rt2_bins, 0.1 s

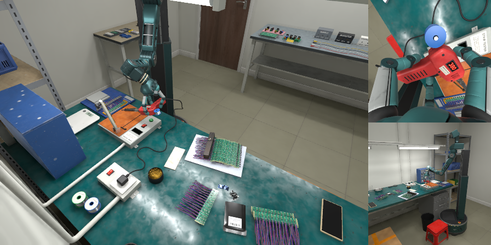R 513 -61 914, 10 13 -99, -19 -97 -14, 73, tips 0 -31 152, 54 31 152, -36 21 152. Base. Camera 1396 -67 1560, -74 14 -66, 19 98 0

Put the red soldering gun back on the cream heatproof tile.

0 134 143 120 119 130 151 154 128 128 128 128 128 128 128 128 128 128 128 128
